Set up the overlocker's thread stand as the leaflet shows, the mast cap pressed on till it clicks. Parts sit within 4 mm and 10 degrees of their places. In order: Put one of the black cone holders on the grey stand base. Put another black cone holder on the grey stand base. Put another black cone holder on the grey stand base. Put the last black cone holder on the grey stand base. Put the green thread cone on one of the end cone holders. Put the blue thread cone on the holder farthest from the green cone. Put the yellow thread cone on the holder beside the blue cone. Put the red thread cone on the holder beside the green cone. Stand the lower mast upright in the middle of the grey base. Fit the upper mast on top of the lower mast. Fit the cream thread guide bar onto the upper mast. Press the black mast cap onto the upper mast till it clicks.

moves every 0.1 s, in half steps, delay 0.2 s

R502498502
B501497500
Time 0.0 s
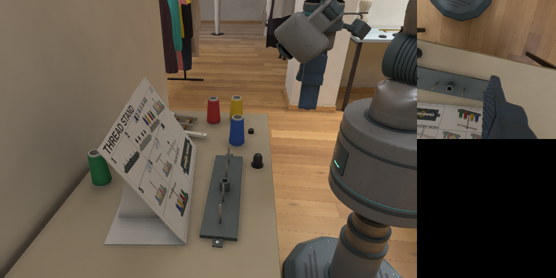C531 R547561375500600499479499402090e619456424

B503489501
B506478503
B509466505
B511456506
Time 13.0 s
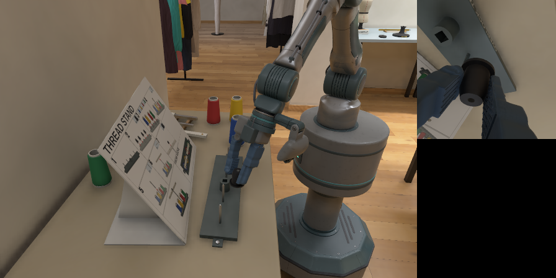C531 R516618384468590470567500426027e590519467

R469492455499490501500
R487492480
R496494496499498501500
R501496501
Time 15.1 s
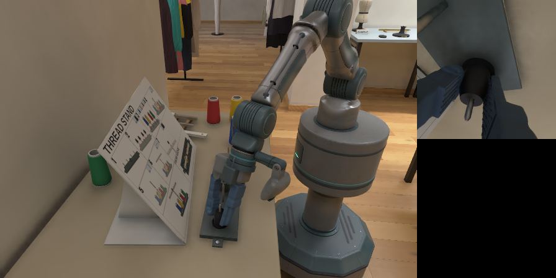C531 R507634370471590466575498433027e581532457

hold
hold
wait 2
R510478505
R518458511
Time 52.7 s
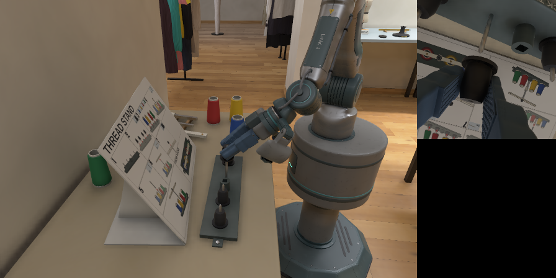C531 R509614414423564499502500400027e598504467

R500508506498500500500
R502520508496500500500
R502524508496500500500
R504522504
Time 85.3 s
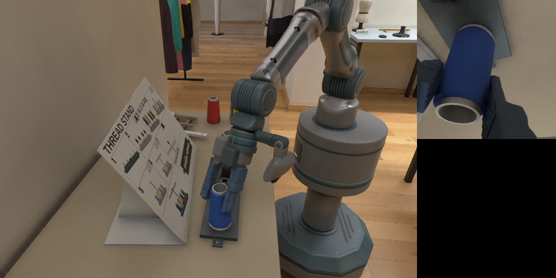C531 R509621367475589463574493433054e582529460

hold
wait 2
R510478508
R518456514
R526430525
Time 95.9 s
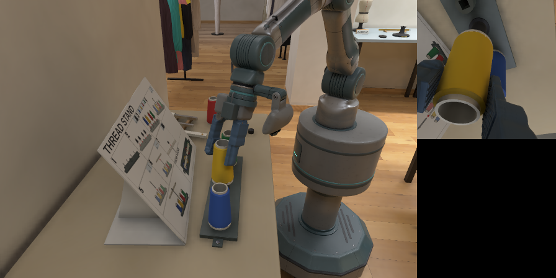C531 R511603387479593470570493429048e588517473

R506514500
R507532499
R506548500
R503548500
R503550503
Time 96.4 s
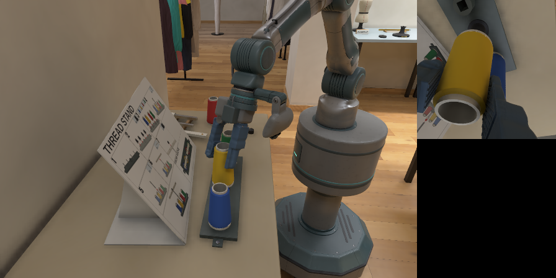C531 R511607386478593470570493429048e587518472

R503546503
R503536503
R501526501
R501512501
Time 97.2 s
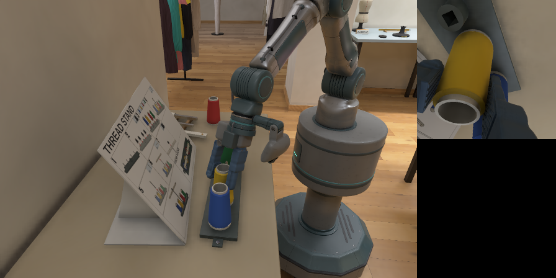C531 R511621386478593470570493429048e585521469

R501498501500500500507
hold
hold
R503496503
hold
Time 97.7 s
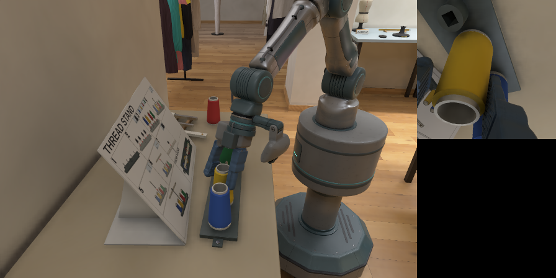C531 R511621386479593470570493429055e585521469

hold
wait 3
R507478504
R514458508
R521430518
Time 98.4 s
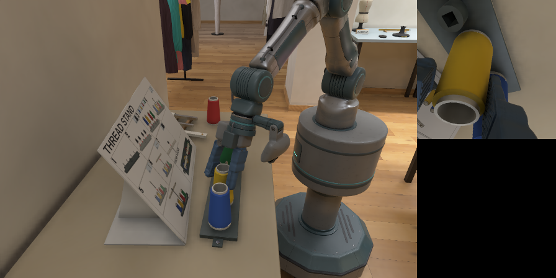C531 R511621386479593470570493429055e585521469

R523420528
R517424548499500501500
R513444569499500501517
R506466593499504501500
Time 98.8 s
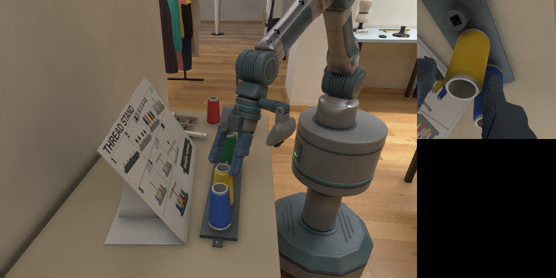C531 R515605392478593470570493429055e592513477

R501482607497508503500
R498494615497510503500
R498500616499512501500
R499502615499512501500
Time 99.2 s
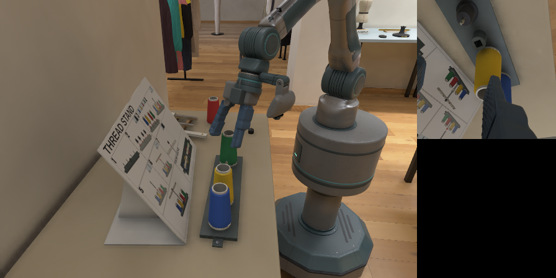C531 R515601410475592468567493426072e599506490

R498504615500514503500
R498502615500514503500
R498502616500516503500
R495504616499516502500
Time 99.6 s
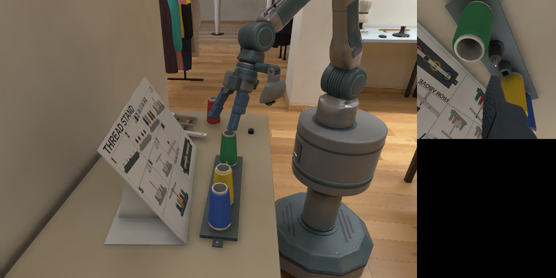C531 R515602433471591469561493421072e606501501

R496506617500518503500
R495506616501520503500
R497504616501520503500
R495506617501520503500
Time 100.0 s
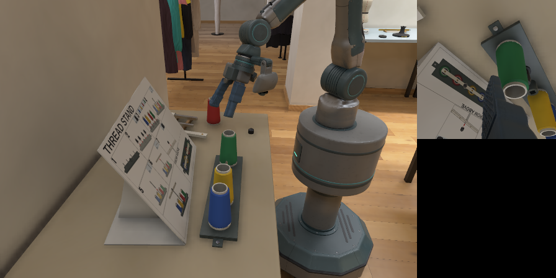C531 R513604457466590472551493414072e612499509

R495508617501520503500
R495508615501522503500
R497508615501522503500
R496506613501522503500
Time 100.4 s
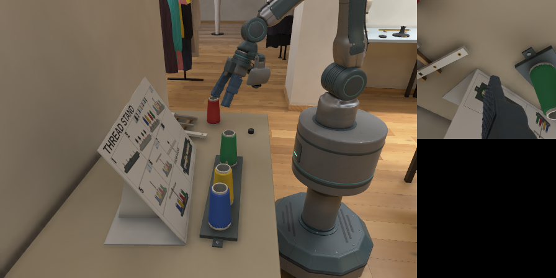C531 R512605481461589476539493408072e617498514

R496506607501522503500
R496506585502518501500
R496504559502512501500
R497500528
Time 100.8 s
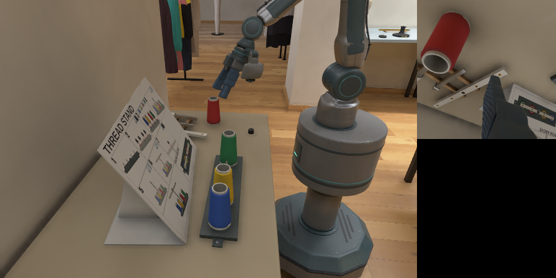C531 R511607503457588482525493403072e618498516

R500498510
R502498500502502500500
hold
hold
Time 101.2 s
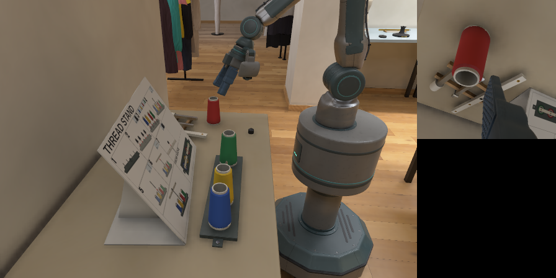C531 R510608509456588484522493403072e618498516

hold
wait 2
R500498498
hold
hold
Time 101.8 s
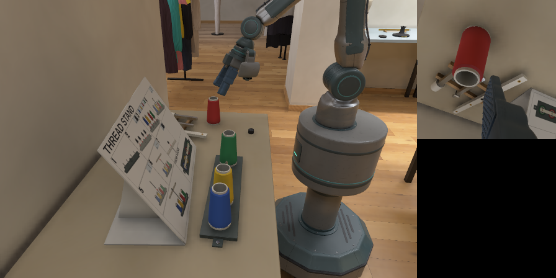C531 R510608509456588485521494402072e618498516

hold
R496510499
R490526498
R481546494
R473556490
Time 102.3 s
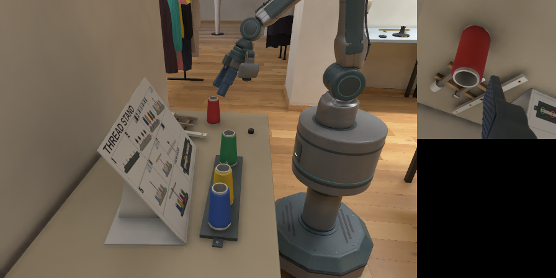C531 R509610508456588485521494402072e615499516

R473554492
R478544495
R488530498
R492520498
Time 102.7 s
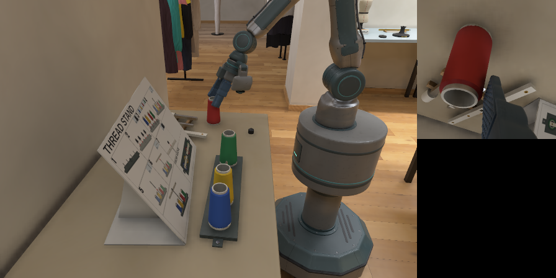C531 R503622507456588485521494402072e603501516

R496510499
hold
hold
R502498500498500500460
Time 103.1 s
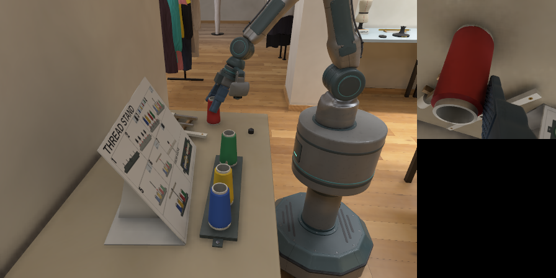C531 R502625507456588485521494402072e600502516

R502498500498500500460
R502498500500500500460
R502498500500500500460
R502496500500500500490
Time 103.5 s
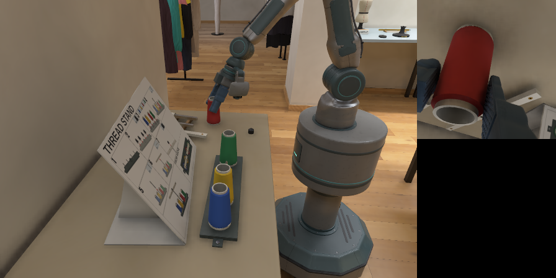C531 R502625507456588484521493402048e599502516

R502496500500500500490
R502498500500500500490
R502498500
hold
hold
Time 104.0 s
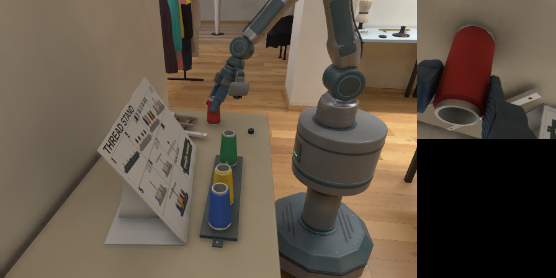C531 R502625507456588484521493402048e599502516

hold
R502478500
R503456496500498502500
R503434474500492502500
R503424447502488500500
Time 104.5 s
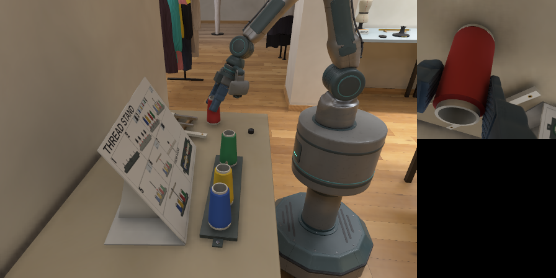C531 R502621506456588484521493403048e602501516

R504430419502482500500
R506444403500478500500
R506456393498474499500
R506458390498474499500
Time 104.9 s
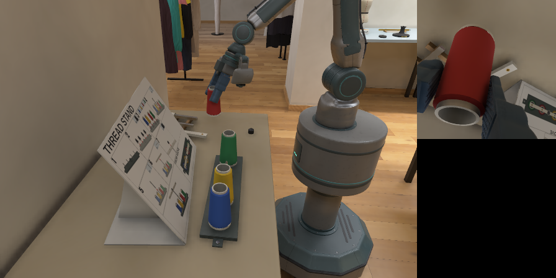C531 R503608492458588480532494406048e610499514

R507460389497474501500
R507460390499476502500
R506460389499476502500
R506460389498476499500
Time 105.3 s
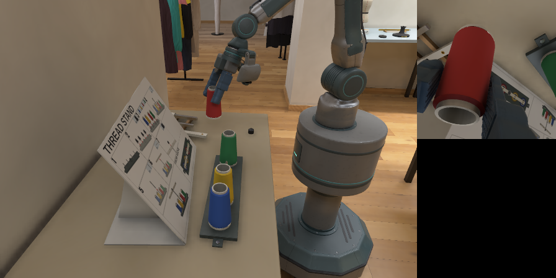C531 R504600469462588473548494413048e610500510

R506464389498478499500
R506466389497478501500
R508470388497478500500
R512476389497478500500
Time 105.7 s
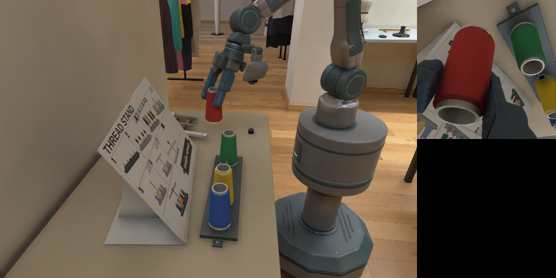C531 R505593446467589468561494421048e607501505

R520490389499478502500
R527506392499480501500
R534534408497482500500
R538552427499484499500
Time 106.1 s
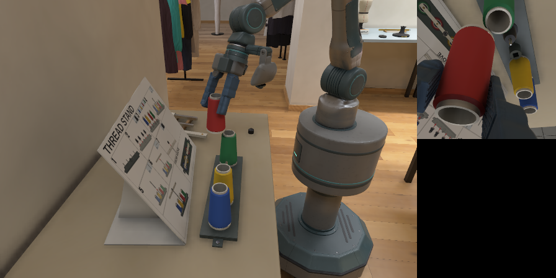C531 R509591423471588463572495431048e602503498

R535554455499490499500
R526542478499494498500
R513522494
hold
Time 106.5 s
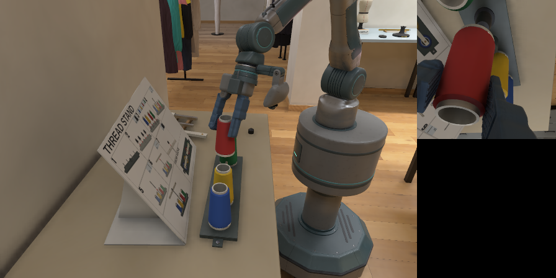C531 R515602412475588460577493437048e599505492

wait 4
R503496503
hold
hold
hold
R501516502
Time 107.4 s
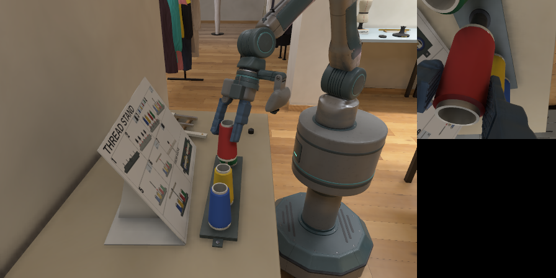C531 R515602412476588460578493437048e599505492

R501534502500500503500
R501548502
R503548503
R503548503
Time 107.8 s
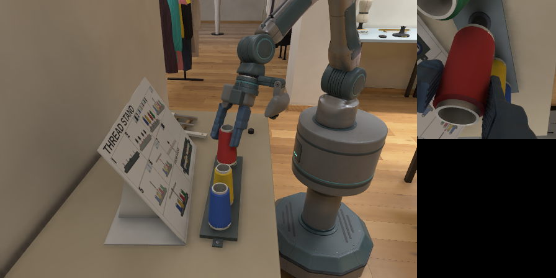C531 R515609412475588460578494437048e597506490

R501546502
R501536502
R503528503
R503512503
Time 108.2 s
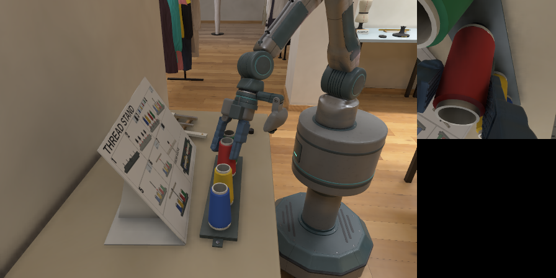C531 R515619412475588460578494437048e593509487

hold
hold
R503498500500500500510
R503498500500500500507
hold
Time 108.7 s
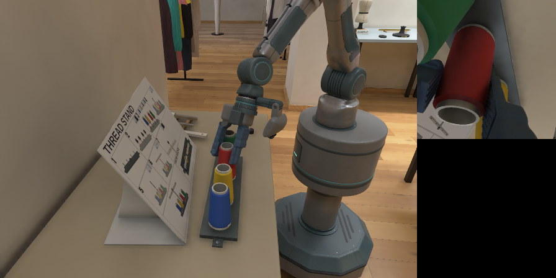C531 R515621412475588460578494437048e592509487

hold
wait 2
R508480506
R516460513
R523436525
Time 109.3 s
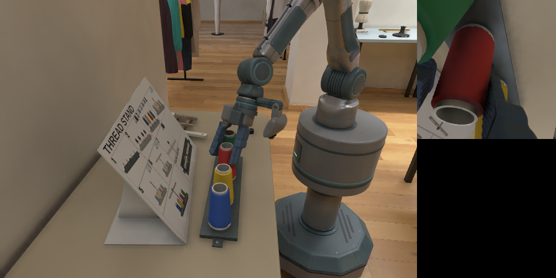C531 R515621412475588460578494437055e593509487

R525424537
R512428552503510495500
R495446566508520491495
R474470583509528489500
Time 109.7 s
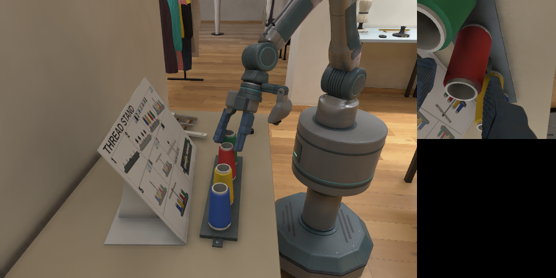C531 R519608418474588460577494437055e602504495

R461488596509532489500
R454500605508534491500
R453506607508534491500
R455510606506534492500
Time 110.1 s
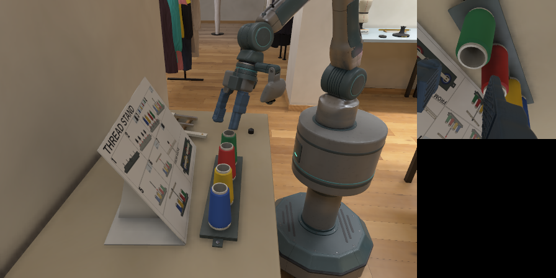C531 R513603435475592470563492422050e602503500

R451510605507532493500
R453512604507532492500
R453514604506532492500
R452516603506534492500
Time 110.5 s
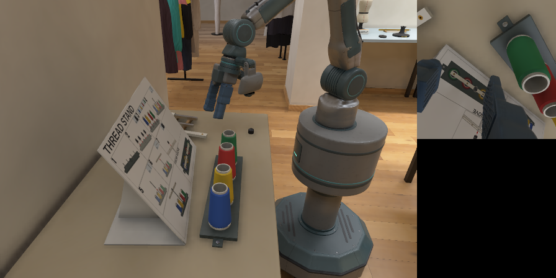C531 R503605456475595480543493410050e598503503

R451516601505532491500
R450518600505532491500
R448520598504532491500
R446520598504532491500
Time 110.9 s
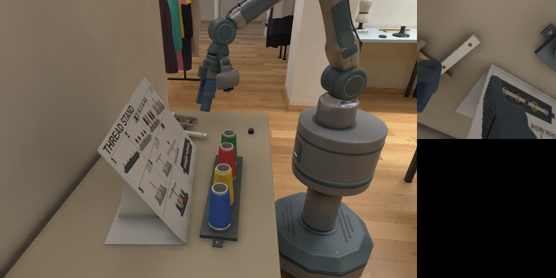C531 R493609477478597488521493402050e589506507

R443522595504530488500
R439526590505530488500
R436528585504528488500
R433530578504528488500
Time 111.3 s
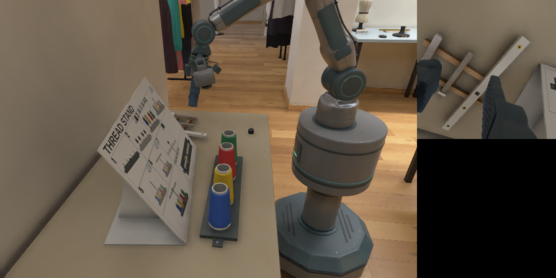C531 R481613497484599495498494400050e576513511

R428532574503526488500
R424534567502524488500
R428532558502522489500
R442526542502516491500
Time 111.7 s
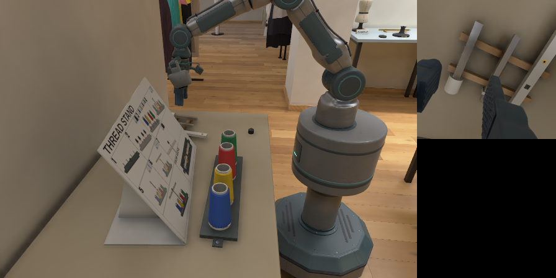C531 R466620513493600499479497402050e558527516

R462518527501510496500
R483506512499506498500
hold
hold
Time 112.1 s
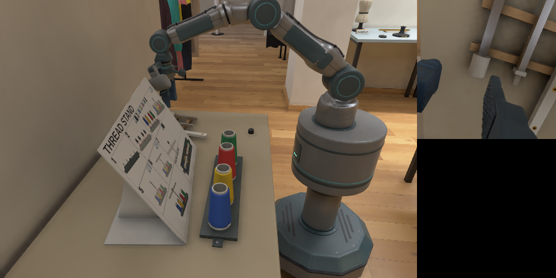C531 R455626521499600500468500405050e548539519

R502498499
hold
hold
R502498499
hold
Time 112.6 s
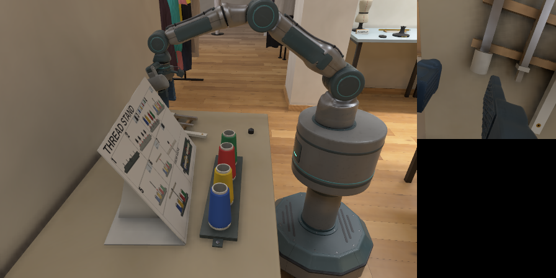C531 R455626521499600500468499405050e548539519

R502498499
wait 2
R504516499
R505536496503498501500
R505554496
R504554499
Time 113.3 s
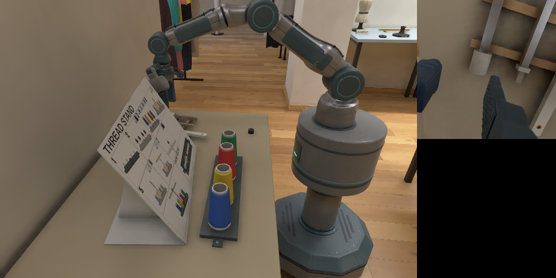C531 R455630520499600500468500405050e547539518

R503546503
R503532503
R504516501
hold
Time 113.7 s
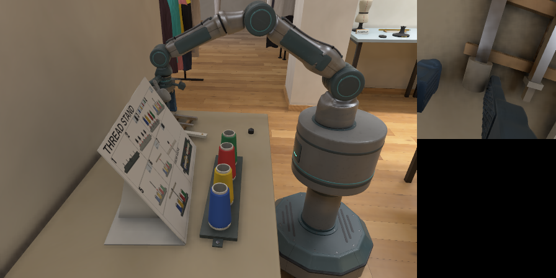C531 R455639520499600501469500405050e546542518

hold
R501496502500500500460
R501496502500500500460
R503496501500500500460
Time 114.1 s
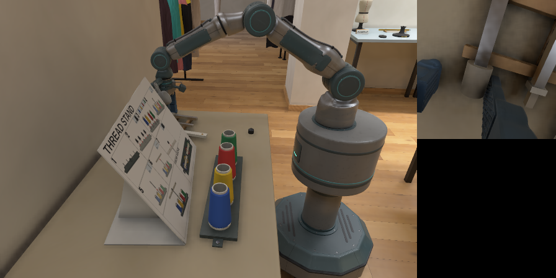C531 R455640520499600501469500405050e545542518

R502496499500500500462
hold
hold
hold
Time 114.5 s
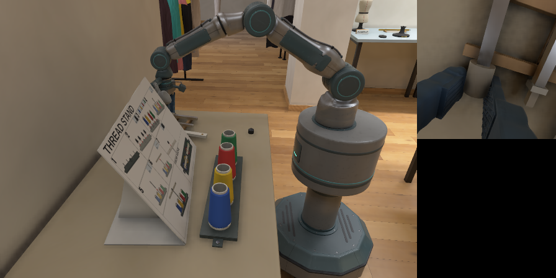C531 R455640520499600501469500405023e545542518

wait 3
R503496501
hold
hold
R504478501501500502500
R510456499501500504500
R528430489505502509500
R547422478511502515500
R560414467516502522500
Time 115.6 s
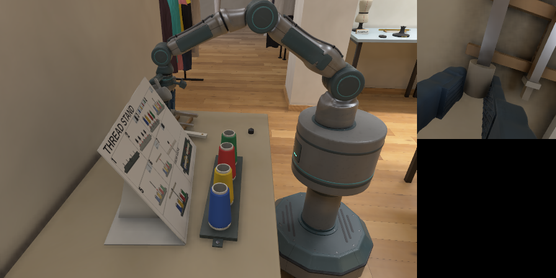C531 R457633519496600502468501405023e550536517

R565418460517502524500
R564422454517500524500
R564428447518498525500
R559434435517496528500
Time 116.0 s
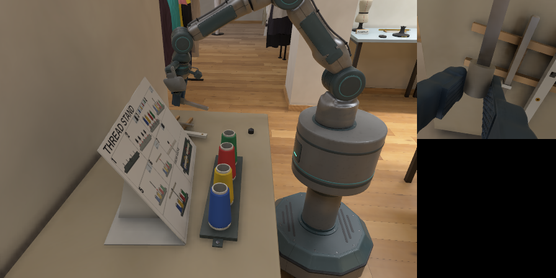C531 R470617511479597514466506406023e571517511

R557440428517496530500
R550446419517494530500
R541450412516492533500
R530458406513492534500
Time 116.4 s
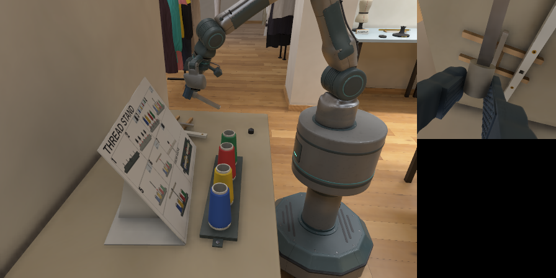C531 R481604497459588525467511406023e590506505

R519464400513490534500
R508468395512490534500
R501472392510490535500
R499478389509490535500
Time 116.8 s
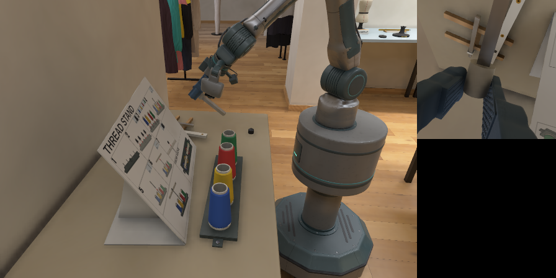C531 R486597476438572529471513405023e598504498

R496482388508488533500
R496484388505488534500
R497484389504490534500
R501486388504490534500
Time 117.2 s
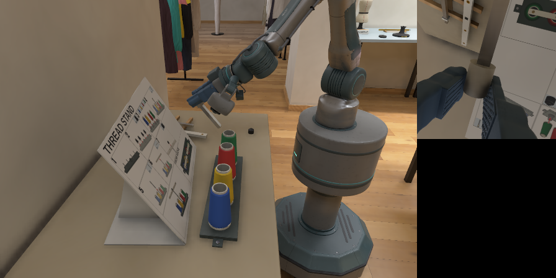C531 R485593453421554528474512404023e597507487

R504488388504490536500
R512490389501490536500
R520492391501492536500
R536496395499492538500
